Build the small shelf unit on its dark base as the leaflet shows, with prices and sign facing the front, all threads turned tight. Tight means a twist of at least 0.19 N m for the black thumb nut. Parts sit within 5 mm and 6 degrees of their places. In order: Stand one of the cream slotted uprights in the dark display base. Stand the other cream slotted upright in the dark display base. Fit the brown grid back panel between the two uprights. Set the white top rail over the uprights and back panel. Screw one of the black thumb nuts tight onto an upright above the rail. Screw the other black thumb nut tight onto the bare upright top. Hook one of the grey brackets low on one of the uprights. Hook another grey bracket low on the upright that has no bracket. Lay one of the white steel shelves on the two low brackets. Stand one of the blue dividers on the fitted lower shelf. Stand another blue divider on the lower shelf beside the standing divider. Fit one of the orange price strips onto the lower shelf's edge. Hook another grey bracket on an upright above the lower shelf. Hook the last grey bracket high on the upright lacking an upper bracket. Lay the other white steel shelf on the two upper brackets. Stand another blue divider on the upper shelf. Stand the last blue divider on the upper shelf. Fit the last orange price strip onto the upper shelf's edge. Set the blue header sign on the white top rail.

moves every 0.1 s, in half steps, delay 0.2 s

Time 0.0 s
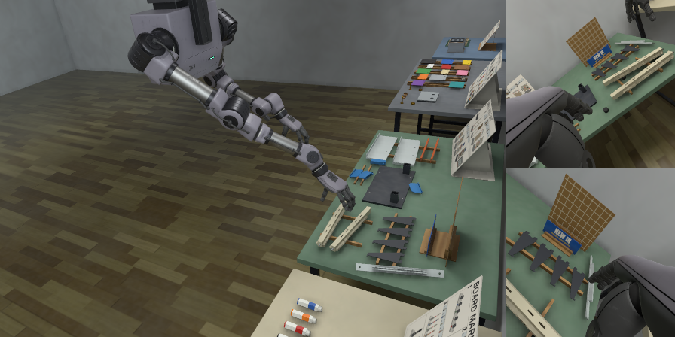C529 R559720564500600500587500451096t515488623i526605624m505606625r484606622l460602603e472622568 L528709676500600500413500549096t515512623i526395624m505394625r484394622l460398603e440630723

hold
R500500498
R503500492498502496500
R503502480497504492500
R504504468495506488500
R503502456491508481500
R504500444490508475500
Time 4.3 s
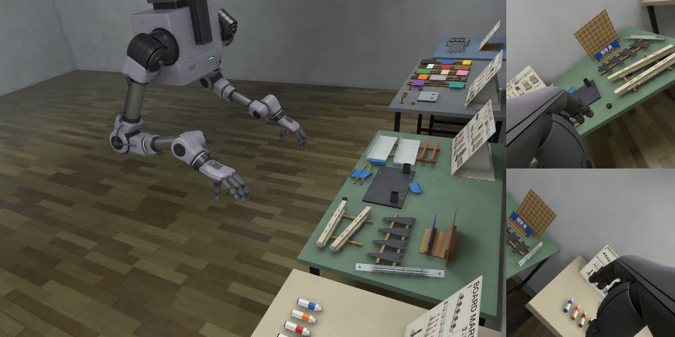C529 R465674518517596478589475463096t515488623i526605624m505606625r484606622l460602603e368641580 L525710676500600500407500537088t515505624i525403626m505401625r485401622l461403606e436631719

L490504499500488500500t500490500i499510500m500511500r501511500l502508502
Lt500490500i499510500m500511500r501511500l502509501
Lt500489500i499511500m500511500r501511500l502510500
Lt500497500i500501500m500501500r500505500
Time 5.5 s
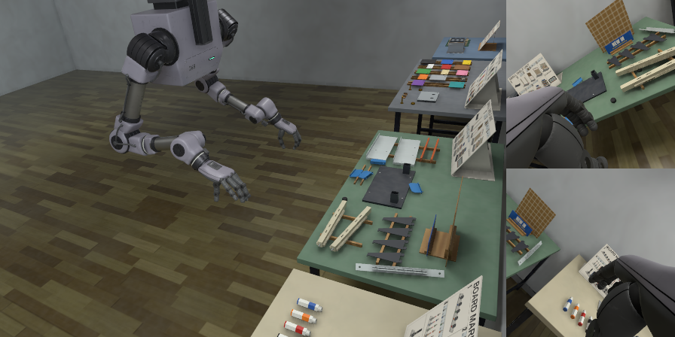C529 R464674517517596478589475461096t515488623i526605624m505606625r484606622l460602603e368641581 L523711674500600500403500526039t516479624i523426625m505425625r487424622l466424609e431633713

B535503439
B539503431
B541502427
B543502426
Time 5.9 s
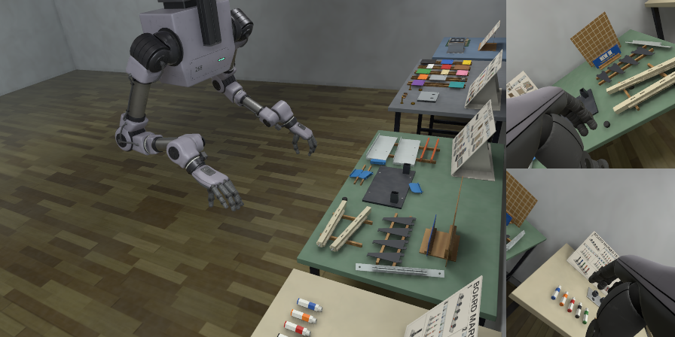C529 R459674507514596475582475448096t515488623i526605624m505606625r484606622l460602603e372641584 L541711653500600500409500540042t515481624i523425626m505425625r487424622l466424609e452633706

B542502426
B539503432
L498500502 B534502441
B528502452
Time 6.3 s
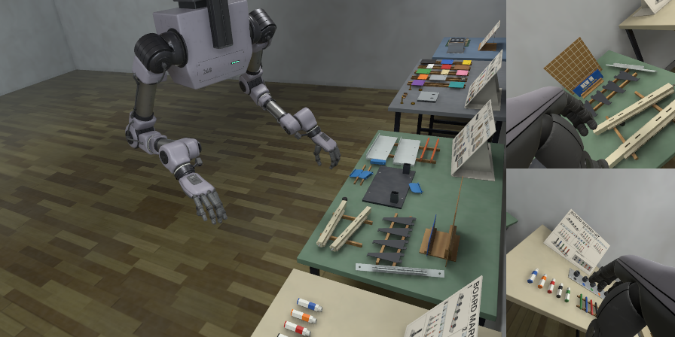C529 R448674494508596473569475432096t515488623i526605624m505606625r484606622l460602603e380641588 L560711619500600500419500559042t515481624i523425626m505425625r487424622l466424609e485633690

B520502464
B512501477
hold
hold
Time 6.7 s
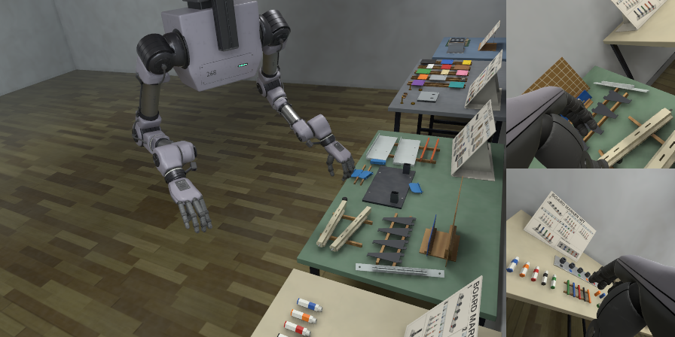C529 R440674487504596472559475423096t515488623i526605624m505606625r484606622l460602603e385641590 L567711596500600500428500569042t515481624i523425626m505425625r487424622l466424609e505633675

hold
hold
hold
hold
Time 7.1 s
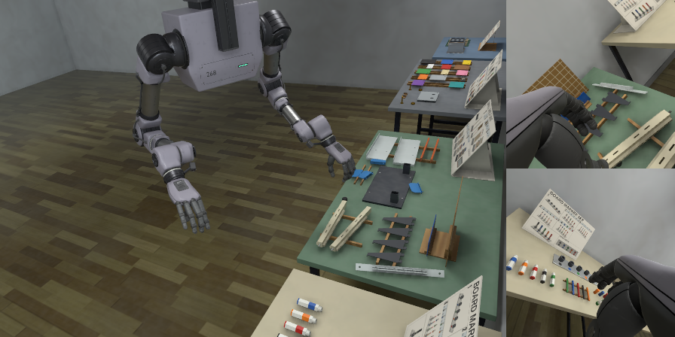C529 R439674487504596472559475423096t515488623i526605624m505606625r484606622l460602603e386641590 L567711596500600500428500570042t515481624i523425626m505425625r487424622l466424609e506633674

R500502500 L500502500
R500508500e500508500 L500508500e500508500
R500520500e500520500 L500518500e500520500
R500532500e500534500 L500532500e500534500
R500542500e500540500 L500542500e500542500
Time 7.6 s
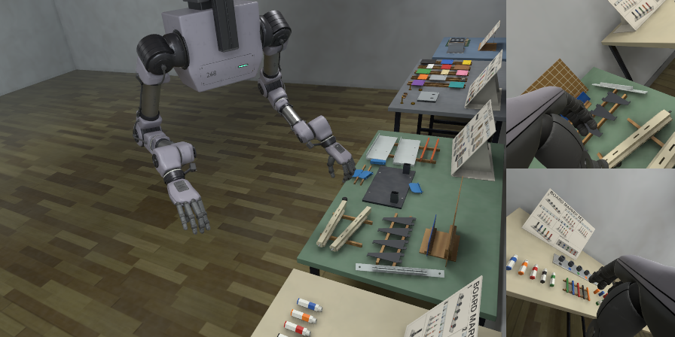C529 R439675487504596472559475423096t515488623i526605624m505606625r484606622l460602603e386641590 L567713595500600500428500570042t515481624i523425626m505425625r487424622l466424609e506633674

R500550500e502542502 L500552500e498546496
R500550500e502542502 L500550500e498544496
R500546500e500542500 L500546500e500544498
R500540500e500542500 L500540500e500542500
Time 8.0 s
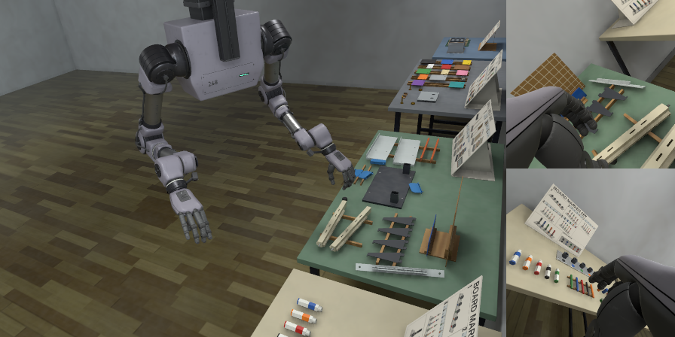C529 R439685487504596472559475423096t515488623i526605624m505606625r484606622l460602603e386649591 L567722596500600500428500570042t515481624i523425626m505425625r487424622l466424609e506641673

R500542500e500542500 L500540500e500542500
R500542500e500542500 L500542500e500542500
R500542500e500542500 L500542500e500542500
R500544500e500542500 L500544500e500544500
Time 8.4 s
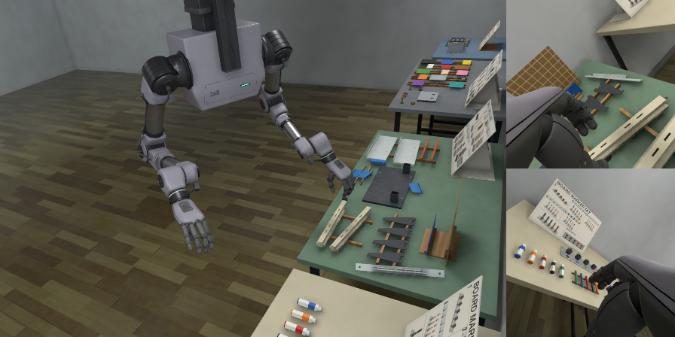C529 R439694487504596472559475423096t515488623i526605624m505606625r484606622l460602603e386658591 L567731595500600500428500570042t515481624i523425626m505425625r487424622l466424609e506651673

R500542500e500542500 L500542500e500542500
R500542500e500542500 L500542500e500542500
R500538500e500542500 L500538500e500542500
R500540500e500542500 L500538500e500542500
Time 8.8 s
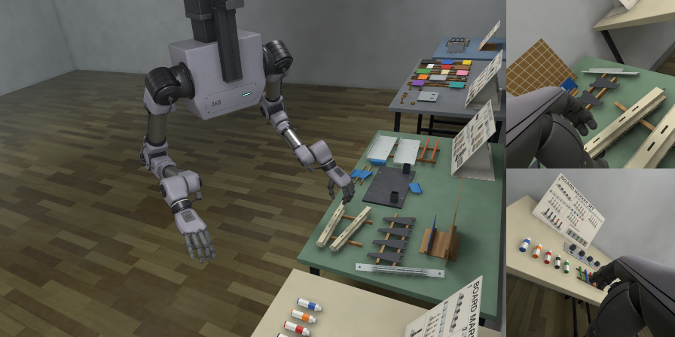C529 R439703487504596472559475423096t515488623i526605624m505606625r484606622l460602603e386667591 L567741596500600500428500570042t515481624i523425626m505425625r487424622l466424609e506660673

R500542500e500542500 L500542500e500542500
R500540500e500542500 L500542500e500542500
R500536500e498542500 L500536500e500540502
R500530500e496542498 L500528500e502538506
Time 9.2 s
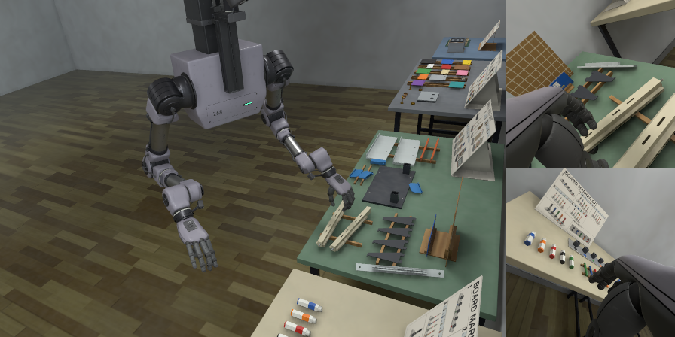C529 R439712487504596472559475423096t515488623i526605624m505606625r484606622l460602603e386676591 L567749595500600500428500570042t515481624i523425626m505425625r487424622l466424609e506668673

R500520500e498528498 L500518500e502526504
R500506500
hold
hold
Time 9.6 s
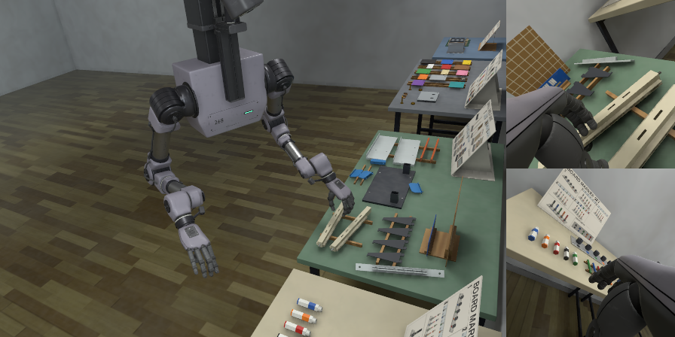C529 R439717487504596472559475423096t515488623i526605624m505606625r484606622l460602603e386684590 L567754595500600500428500570042t515481624i523425626m505425625r487424622l466424609e506676674

L500502500
hold
L498502500500498500500
L494504504500490500500
L488508505500482500500
L479512509500474500500
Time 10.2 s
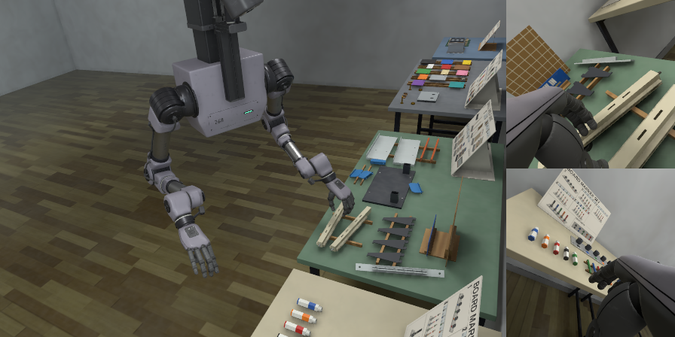C529 R439717487504596472559475423096t515488623i526605624m505606625r484606622l460602603e386684590 L567754595500600500428500570042t515481624i523425626m505425625r487424622l466424609e506676674

L479514509500470500500
L483514507500474500500
L490510503500482500500
L494506502
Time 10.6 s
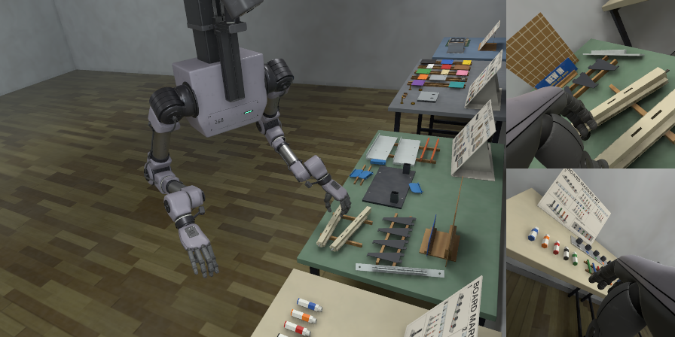C529 R439717487504596472559475423096t515488623i526605624m505606625r484606622l460602603e386684590 L564756597500600500417500556042t515481624i523425626m505425625r487424622l466424609e498677671

hold
hold
L500504500
L500510500
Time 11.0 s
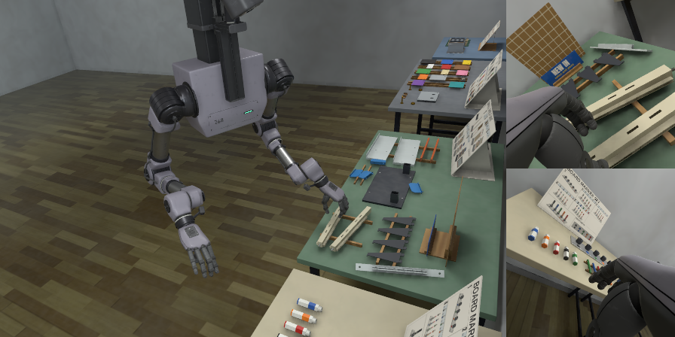C529 R439717487504596472559475423096t515488623i526605624m505606625r484606622l460602603e386684590 L562758597500600500413500549042t515481624i523425626m505425625r487424622l466424609e495678669

L500516500
L500518500
L500518500500500498500
L500520500
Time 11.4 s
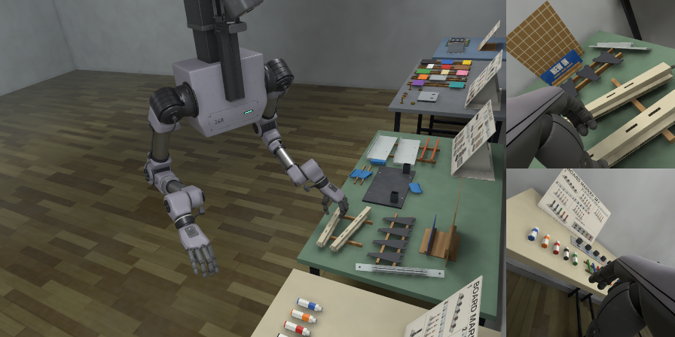C529 R439717487504596472559475423096t515488623i526605624m505606625r484606622l460602603e386684590 L562760598500600500413500549042t515481624i523425626m505425625r487424622l466424609e496678668

L498520500
L500516500
L500512502
L500508500
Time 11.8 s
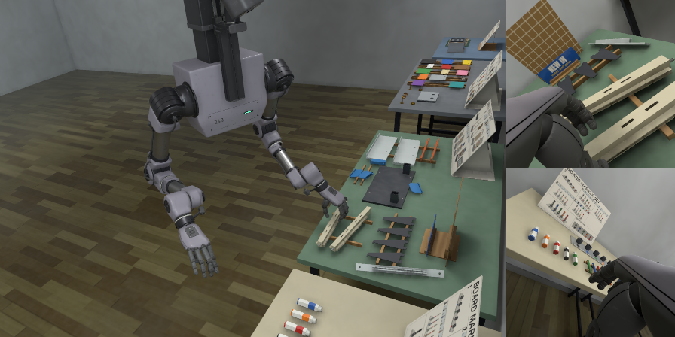C529 R439717487504596472559475423096t515488623i526605624m505606625r484606622l460602603e386684590 L562764597501600500413501549042t515481624i523425626m505425625r487424622l466424609e496679667

hold
L500502500
Lt500499500i500502500m500501500r500502500l501503500
Lt500495500i499505500m500504500r500505500l501506500
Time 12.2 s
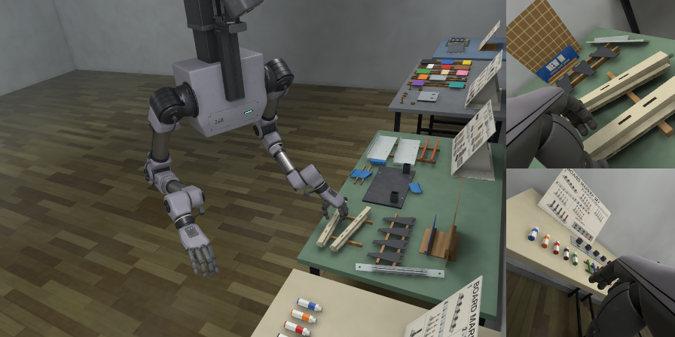C529 R439717487504596472559475423096t515488623i526605624m505606625r484606622l460602603e386684590 L562766598501600500413501549042t515481624i523425626m505425625r487424622l466424609e496680666

Li499505500r500505500
Li499506500m500504500r500505500l501505500
Lt500496500i499506500m500504500r500505500l501505500
Li499506500m500504500r500505500l501505500
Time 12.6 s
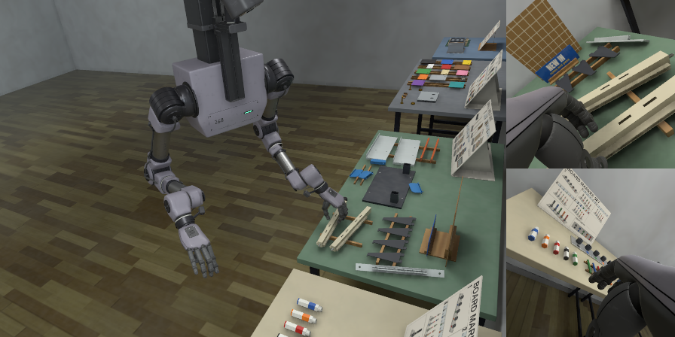C529 R439717487504596472559475423096t515488623i526605624m505606625r484606622l460602603e386684590 L562766598501600500413501549033t515477624i523430626m505428625r487429622l467429609e496680666

Lt500496500i499506500m500504500r500505500l501504500
Lt500496500i499506500m500504500r500505500l501504500
Lt499496500i500501499m500504500r500505500l501504500
Lt499496500m500504500r500505500l501504500
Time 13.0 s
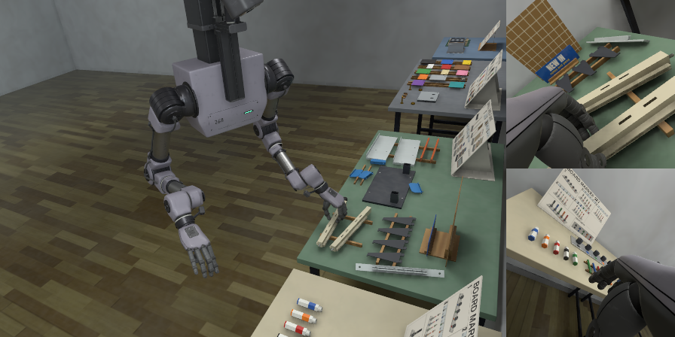C529 R439717487504596472559475423096t515488623i526605624m505606625r484606622l460602603e386684590 L562766598501600500413501549024t516473624i522436626m505433625r488435622l468435609e496680666

Lt500501500m500504500r500505500l501504500
Lt500501500m500504500r500501500l501504500
Li500499500m500504500l501504500
Lm500505500l501504500
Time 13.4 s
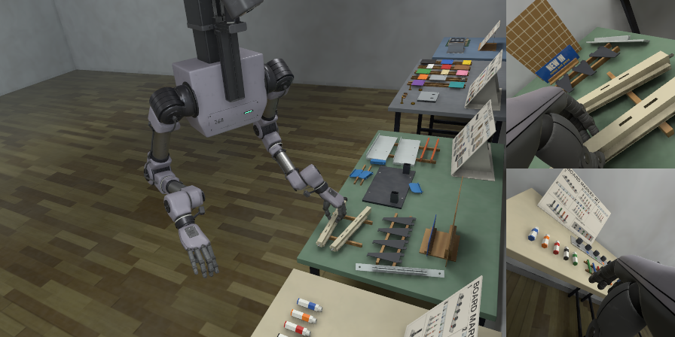C529 R439717487504596472559475423096t515488623i526605624m505606625r484606622l460602603e386684590 L562766598501600500413501549020t515472625i522436625m505438625r488440622l469440609e496680666

Lt501492498i500502499m500501499r500502499l500499500
Lt502479494i499509498m500503498r500503499
Lt503468488i499514496m500506497r500504499
Lt503469487i499513495m500509496r500505498
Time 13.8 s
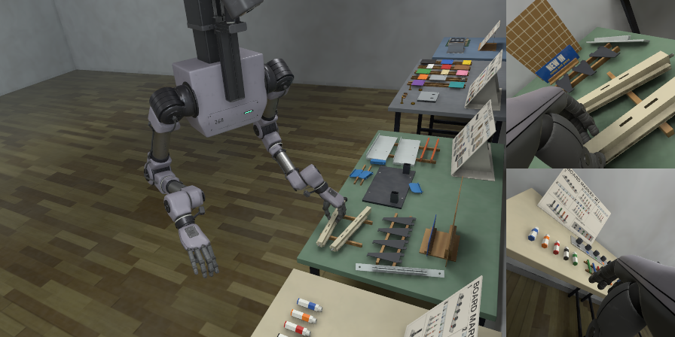C529 R439717487504596472559475423096t515488623i526605624m505606625r484606622l460602603e386684590 L562766598501600500413501549018t515472624i522437624m505440625r488440622l470443609e496680666

Li499514495m500511496l500501500
Li499515495
hold
L500496500m500511495l500501500
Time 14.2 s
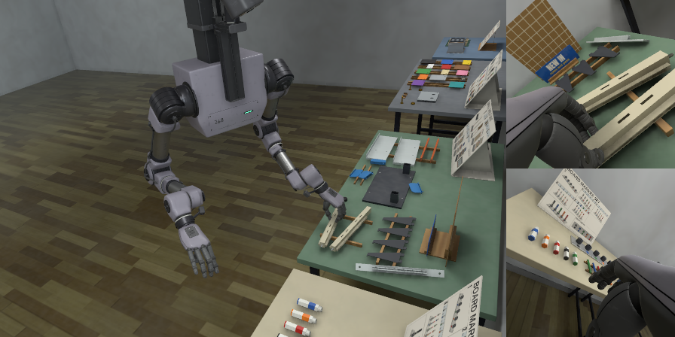C529 R439717487504596472559475423096t515488623i526605624m505606625r484606622l460602603e386684590 L562766598501600500413501549014t515468624i522439624m505439625r488440622l470442609e496680666

L500490500
L500480500
L502470500
L502468500
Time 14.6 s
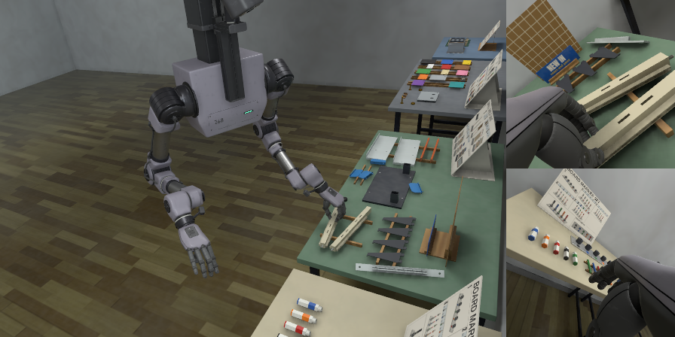C529 R439717487504596472559475423096t515488623i526605624m505606625r484606622l460602603e386684590 L562764598500600500413500549014t516468624i522438625m505440625r488441621l470443609e496679666

L500470500
L500480498
hold
hold
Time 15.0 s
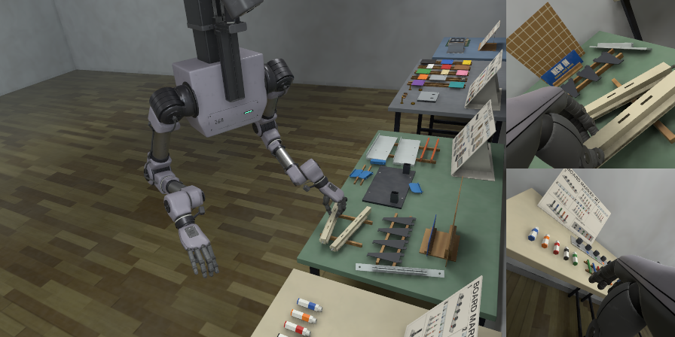C529 R439717487504596472559475423096t515488623i526605624m505606625r484606622l460602603e386684590 L562758598501600500413501549014t516468624i522438625m505440625r488441621l470443609e495678669

L500500500
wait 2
L502492502506504500500
L502484504512508501500t501471488i499516494
L504476506520512501500
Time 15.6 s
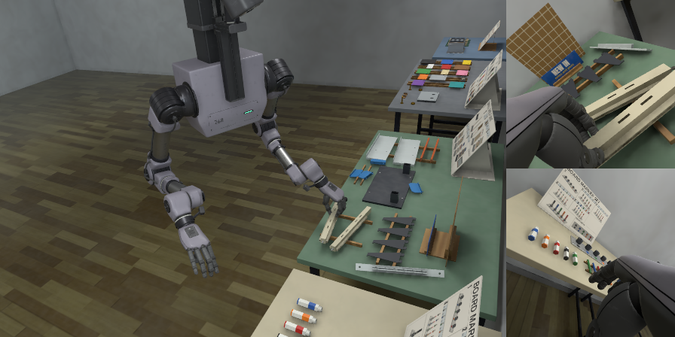C529 R439717487504596472559475423096t515488623i526605624m505606625r484606622l460602603e386684590 L562758598501600500413501549014t516468624i522438625m505440625r488441621l470443609e495678669

L503472508524518504500
L505470508528522504500
L505472508530524504500
L506474506530524502500
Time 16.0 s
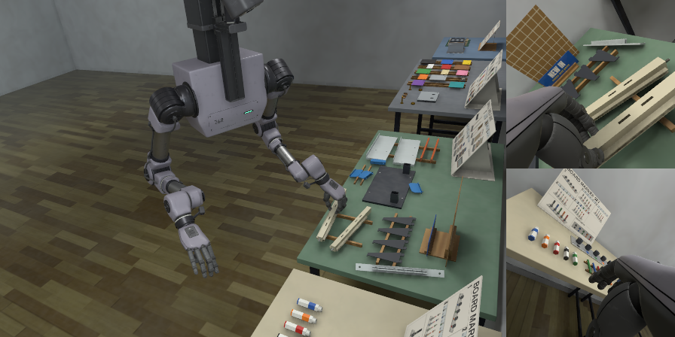C529 R439717487504596472559475423096t515488623i526605624m505606625r484606622l460602603e386684590 L562754599500599513418493556014t515468624i522439625m505440625r488441621l470443609e496678668

L506478506530524502500
L507480509530524504500
L509482509530524504500
L514484507530524504500
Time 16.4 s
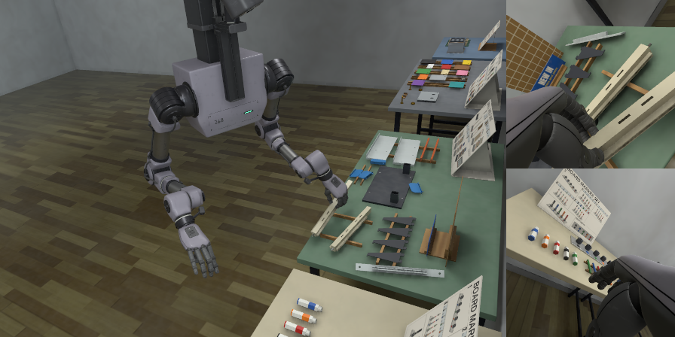C529 R439717487504596472559475423096t515488623i526605624m505606625r484606622l460602603e386684590 L564749602502594534429478567014t515468624i522439625m505440625r488441621l470443609e498680666

L514488507530524504500
L515490509530524504500
L517490511532524504500
L519490511532524504500
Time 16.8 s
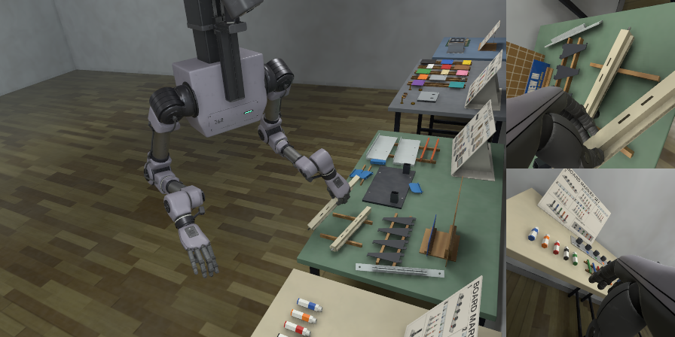C529 R439717487504596472559475423096t515488623i526605624m505606625r484606622l460602603e386684590 L566745605507585552442461572014t515468624i522439625m505440625r488441621l470443609e502684661

L521490510532522502500
L521490510532522502500
L521490510532522504500
L523490512532522504500
